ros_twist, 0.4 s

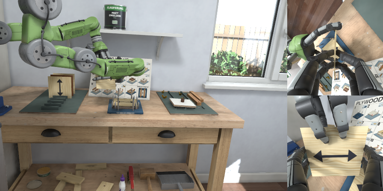R 566 -207 1062, 35 86 -37, 88 -43 -19, 126, tips 18 -77 144, 18 77 144, -18 76 144, -18 -77 144. L 580 -195 1115, -9 -37 -93, 35 86 -37, 0, tips 18 7 146, 18 -7 147, -18 -8 147, -18 7 147. Base. Camera -593 -786 1323, 92 27 -27, 30 -95 6

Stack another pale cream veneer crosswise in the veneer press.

right_twist: {linear: {x: 0.001, y: -0.001, z: 0.000}, angular: {x: 0.00, y: 0.00, z: 0.00}}
right_gripper: {position: 0.122}
right_thumb: {thumb_x: 0.000, thumb_y: 0.000, thumb_z: 0.000}
right_index: {index_x: 0.000, index_y: 0.000, index_z: 0.000}
right_middle: {middle_x: 0.000, middle_y: 0.000, middle_z: 0.000}
right_ring: {ring_x: 0.000, ring_y: 0.000, ring_z: 0.000}
left_twist: {linear: {x: 0.029, y: 0.029, z: 0.074}, angular: {x: 0.01, y: -0.02, z: -0.02}}
left_gripper: {position: 0.008}
left_thumb: {thumb_x: 0.000, thumb_y: 0.017, thumb_z: -0.001}
left_index: {index_x: 0.000, index_y: -0.022, index_z: -0.002}
left_middle: {middle_x: 0.000, middle_y: -0.019, middle_z: -0.002}
left_ring: {ring_x: 0.000, ring_y: 0.021, ring_z: -0.003}
cmd_vel: {linear: {x: 0.000, y: 0.000}, angular: {z: 0.000}}
